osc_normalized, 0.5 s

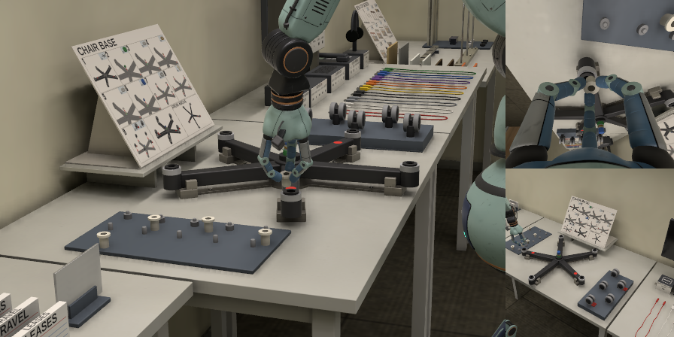R 412 44 113, 8 -23 -97, 91 -37 17, 17, tips 0 -15 146, 16 9 146, -15 8 146. Base. Camera -81 1537 582, 34 -90 -28, -94 -35 -2

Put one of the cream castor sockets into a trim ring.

[-0.015, -0.086, -0.005, -0.019, -0.017, -0.008, 0.96, 0.000, 0.000, 0.000, 0.000, 0.000, 0.000, 0.000, 0.000, 0.000, 0.000, 0.000, 0.000]
